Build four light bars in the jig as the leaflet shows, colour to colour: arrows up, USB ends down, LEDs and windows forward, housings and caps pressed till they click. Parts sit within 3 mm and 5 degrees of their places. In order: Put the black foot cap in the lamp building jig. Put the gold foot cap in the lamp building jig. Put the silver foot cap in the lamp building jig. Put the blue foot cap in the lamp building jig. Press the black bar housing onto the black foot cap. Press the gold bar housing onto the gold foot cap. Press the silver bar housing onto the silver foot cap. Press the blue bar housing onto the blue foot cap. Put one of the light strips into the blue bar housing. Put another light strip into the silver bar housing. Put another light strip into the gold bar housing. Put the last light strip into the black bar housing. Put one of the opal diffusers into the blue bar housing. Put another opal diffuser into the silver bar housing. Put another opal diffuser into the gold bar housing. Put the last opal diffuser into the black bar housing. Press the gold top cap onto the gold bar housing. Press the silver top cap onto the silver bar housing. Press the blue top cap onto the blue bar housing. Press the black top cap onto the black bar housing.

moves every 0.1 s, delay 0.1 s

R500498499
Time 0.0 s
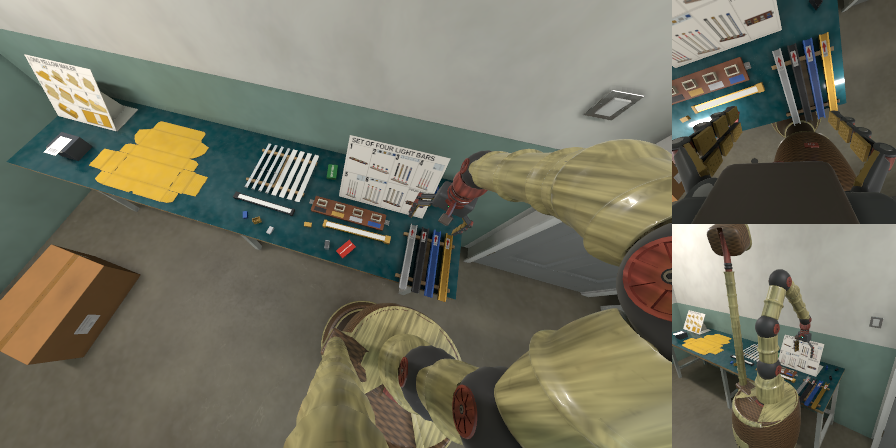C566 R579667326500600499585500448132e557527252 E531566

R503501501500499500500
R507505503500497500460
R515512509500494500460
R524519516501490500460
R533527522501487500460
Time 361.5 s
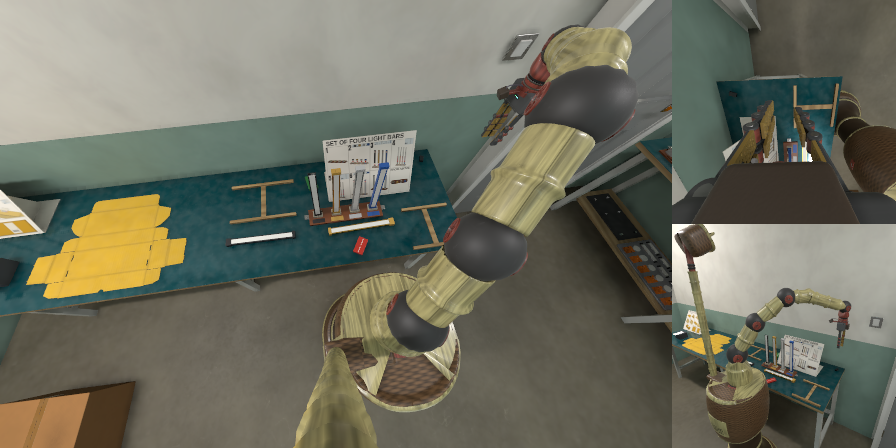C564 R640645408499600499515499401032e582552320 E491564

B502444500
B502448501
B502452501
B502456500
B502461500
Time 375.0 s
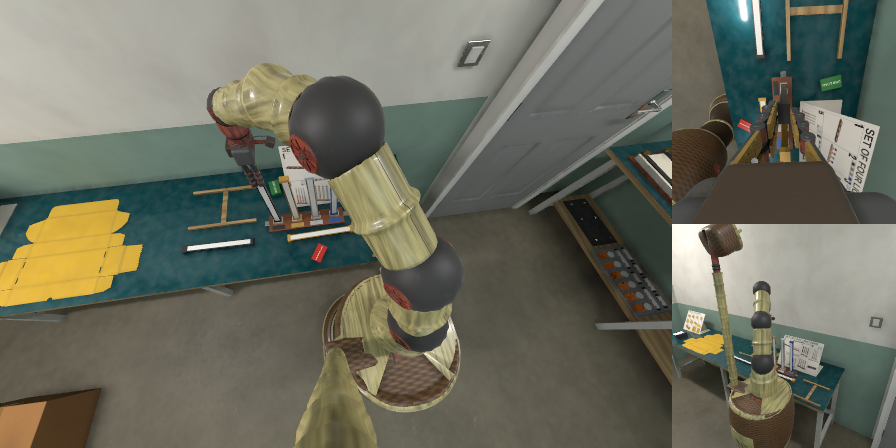C564 R433658372496600499485501599019e502544303 E491564

hold
R501498499500500500500
hold
hold
hold
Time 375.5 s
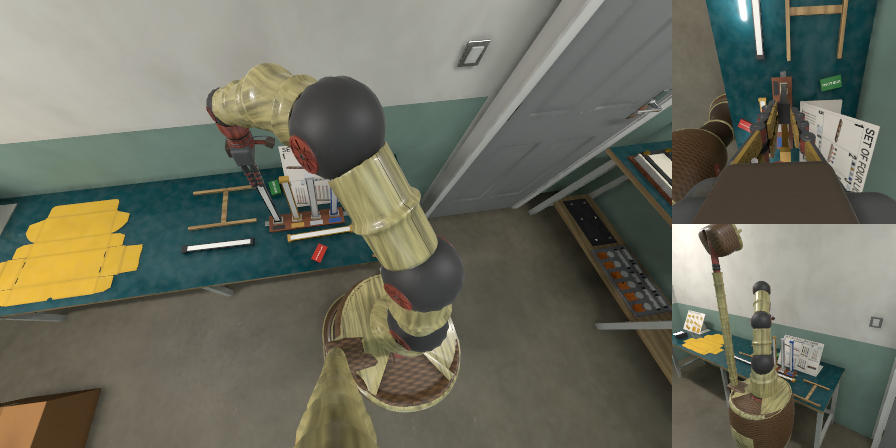C564 R433658372496600499485501599019e502544303 E491564

R502498499500500500513
hold
hold
hold
hold
hold
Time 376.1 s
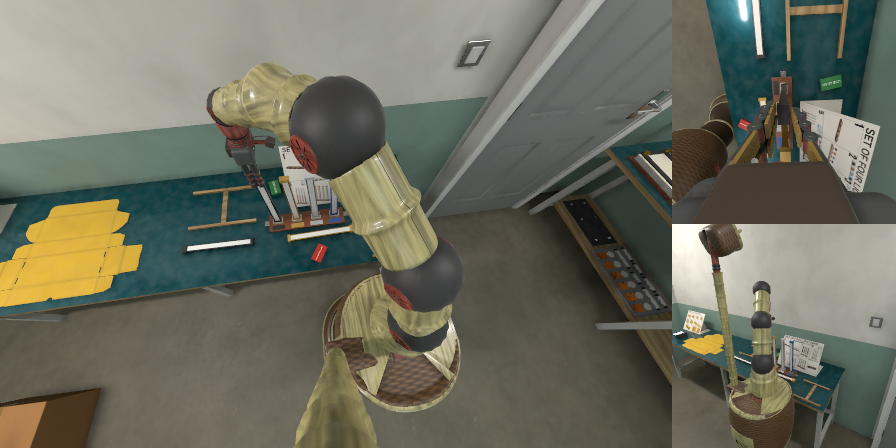C564 R433658371496600499485501599028e503544303 E491564

hold
hold
R502497498
R502495498
R502488497
R502481495500500500528
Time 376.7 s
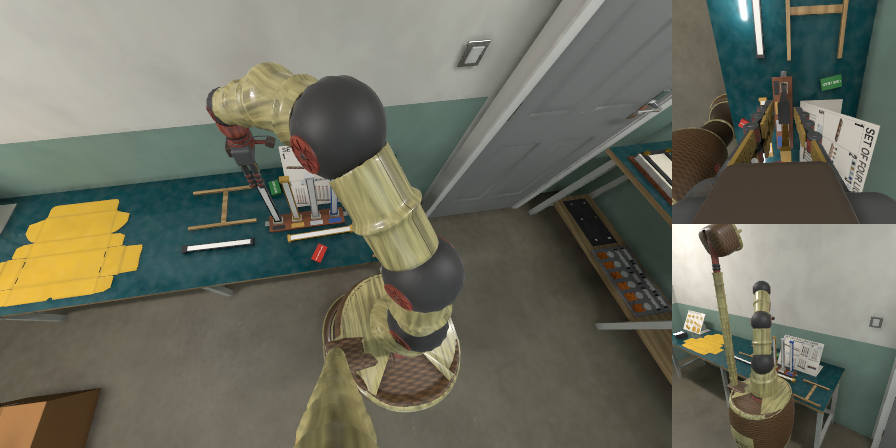C564 R433657371496600499485501599032e503544303 E491564

R503476488
R505475480
R506477470
R506481462
R507485458
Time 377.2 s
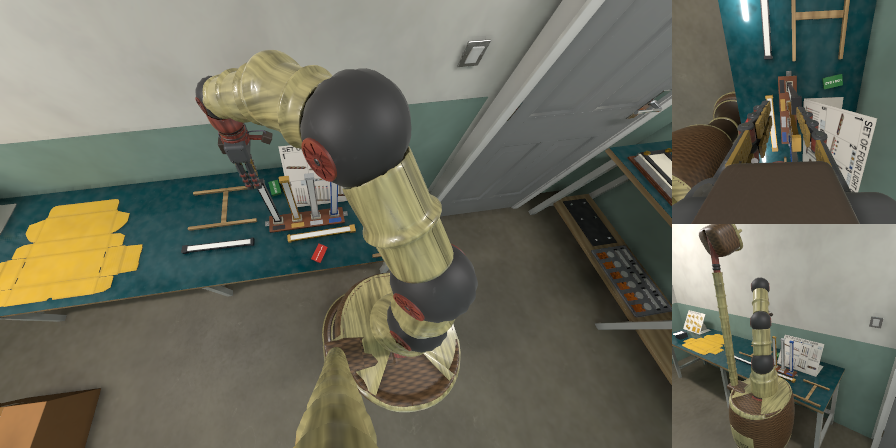C564 R435646363496600499486500599046e508538295 E491564

R507486457
R507488461
R506490468
R504493477
R503495486
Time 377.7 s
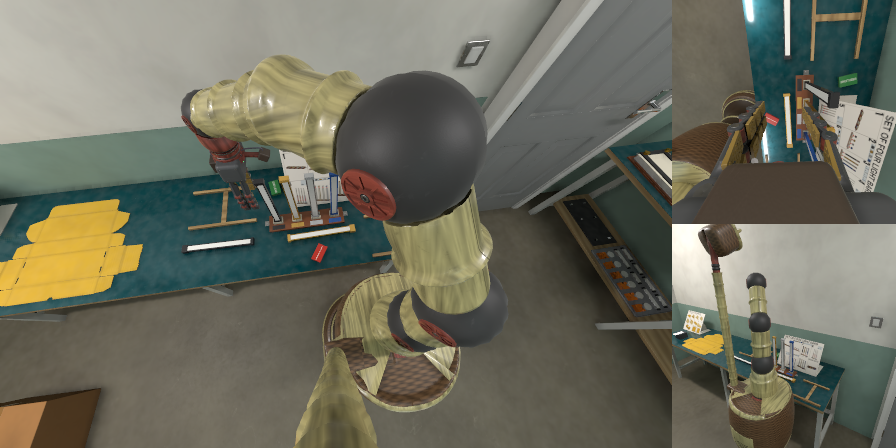C564 R437640343496600500486500599060e516531282 E491564

R502497493
hold
hold
hold
hold
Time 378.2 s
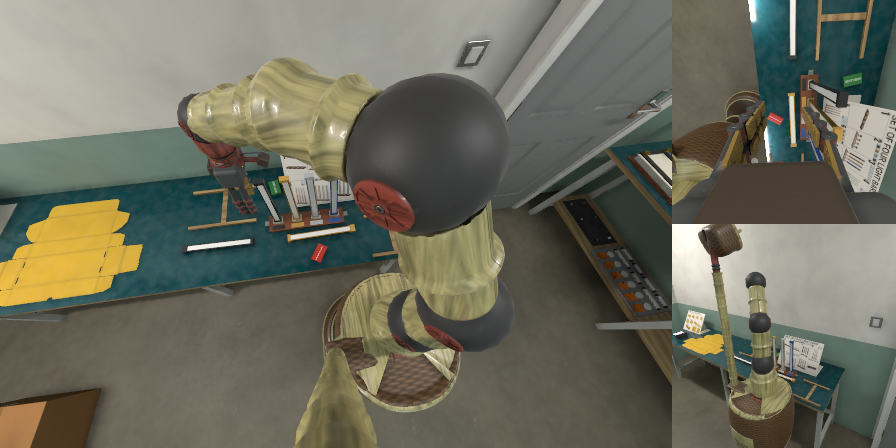C564 R438639340496600499485501599060e517530280 E491564

hold
hold
hold
hold
hold
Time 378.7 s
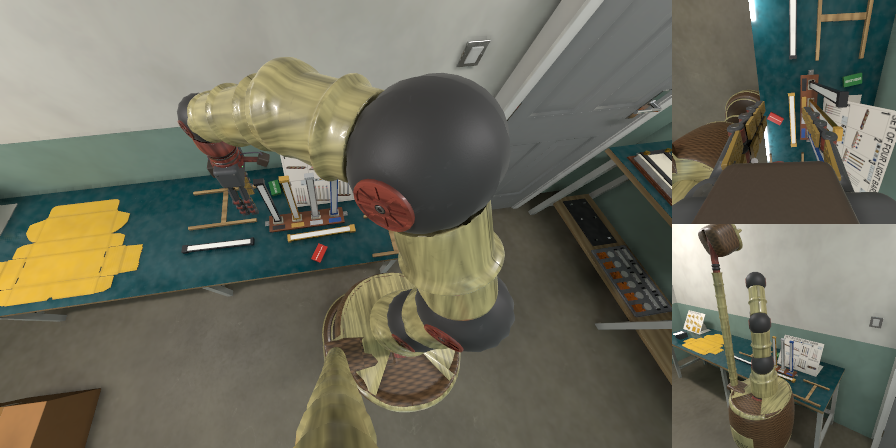C564 R438639340496600499485501599060e517530280 E491564

hold
hold
hold
hold
hold
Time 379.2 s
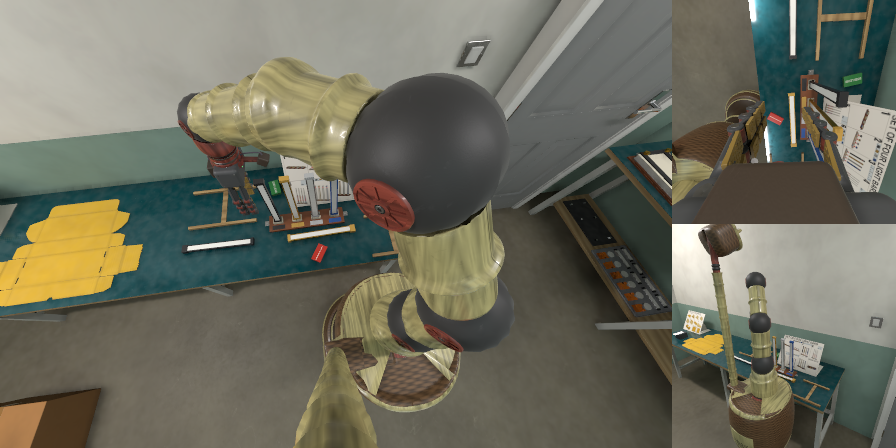C564 R438639340496600499485501599060e517530280 E491564

done
